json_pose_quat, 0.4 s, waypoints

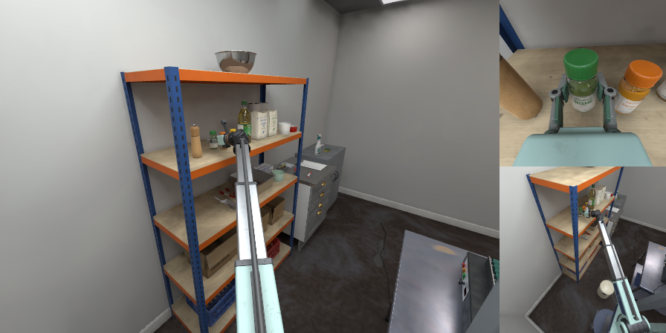R 919 -657 1442, 98 0 -20, 0 -100 0, 42. Base. Camera 14 98 1727, 59 -72 -36, -77 -64 0
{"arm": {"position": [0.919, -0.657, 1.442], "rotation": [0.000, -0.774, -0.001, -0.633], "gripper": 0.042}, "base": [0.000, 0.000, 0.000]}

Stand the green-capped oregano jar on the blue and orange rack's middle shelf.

{"arm": {"position": [0.775, -0.657, 1.441], "gripper": 0.037}}
